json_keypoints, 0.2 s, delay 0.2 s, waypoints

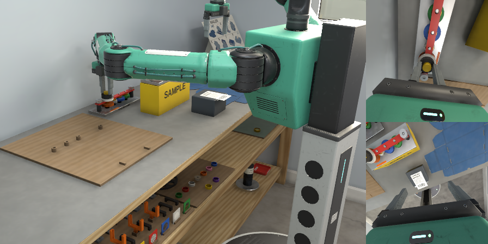R 489 -112 1184, 0 0 -100, 0 -100 0, 110. L 740 283 949, 0 0 -100, -97 -24 0, 28. Base. Camera -630 1278 1496, 63 -68 -38, -72 -69 3
{"right": {"points": [489.1, -111.5, 1304.4, 488.8, -46.6, 1184.4, 488.6, -176.6, 1184.5]}, "left": {"points": [739.9, 283.4, 1069.0, 716.5, 276.9, 949.0, 763.5, 288.6, 949.0]}, "base": [0.0, 0.0, 0.000]}

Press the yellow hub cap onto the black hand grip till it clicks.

{"right": {"points": [488.2, -111.5, 1304.9, 488.1, -46.6, 1184.8, 487.8, -176.6, 1184.9]}, "left": {"points": [739.7, 283.2, 1077.0, 714.3, 276.2, 957.0, 765.7, 289.3, 957.0]}, "base": [0.0, 0.1, 0.001]}
